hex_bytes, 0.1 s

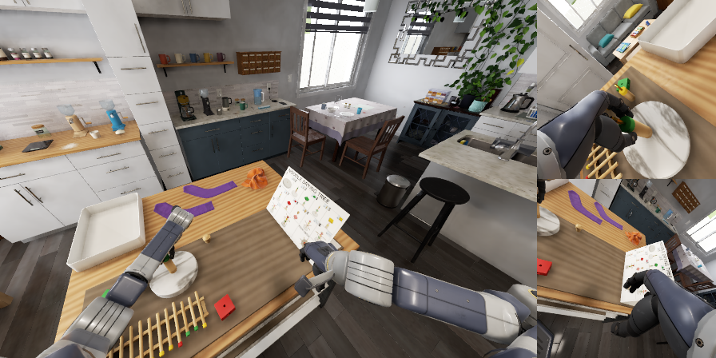R 122 514 243, 0 100 0, -26 0 97, 70, tips 15 5 125, 24 90 126, 6 89 125, -10 40 66, -22 39 60. L -414 690 377, 0 100 0, 93 0 36, 25, tips 15 -26 125, 25 -65 126, 7 -66 126, -10 -40 66, -22 -39 59. Base. Head 0 37. Camera 1706, 0 61 79, 100 0 0

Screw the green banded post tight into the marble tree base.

80080080080080080046A8008008008008008008008008008008008008008008008067FA8017FF7FCAACE948087B77E97FB81F7FB7F98207FA8028067E88058017F3800800800800800
